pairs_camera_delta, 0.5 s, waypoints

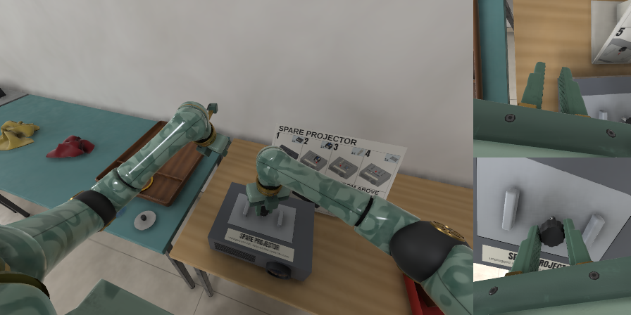R 84 163 595, 0 71 70, 98 -15 15, 29. L -53 -21 644, 26 31 91, 85 37 -37, 19. Base. Camera 671, 0 -71 -70

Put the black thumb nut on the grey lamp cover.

R: position x=+0 y=+13 z=+15 grip=-29 | L: position x=+0 y=+0 z=+1 | base forward=+0 left=+0 turn_left=+0.0
